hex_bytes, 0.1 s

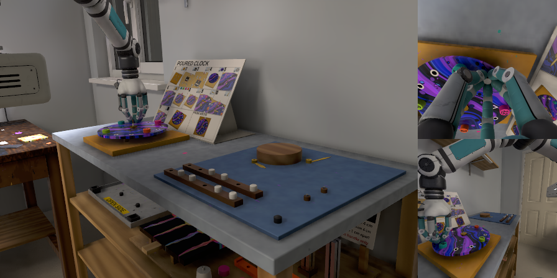R -287 230 1281, 0 100 0, 99 0 -17, 13, tips 0 -14 147, 14 -4 147, 9 12 147, -8 12 148, -13 -4 147. Base. Camera 295, -1 24 97, 100 4 0

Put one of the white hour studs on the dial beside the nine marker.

8078037F3800800800E058007D28028297F380581581D8037E58288037D87ED804800800800
